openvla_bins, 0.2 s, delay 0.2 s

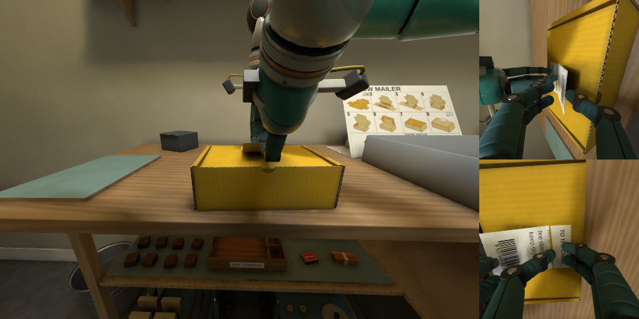R 47 -39 366, -1 95 32, -3 -32 95, 10, tips 0 -14 145, 12 13 146, -12 13 146. L 45 -40 275, -1 29 96, 1 96 -29, 16, tips 0 18 145, 12 -15 147, -12 -15 147. Base. Head 0 17. Camera 170, 0 -96 -29

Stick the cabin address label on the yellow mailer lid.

128 128 128 128 128 128 1 128 132 126 128 126 127 128 125 127 127 130 127 108 128 128 30 128 128 128 128 128 128 128 128 128 128 128 128 128 128
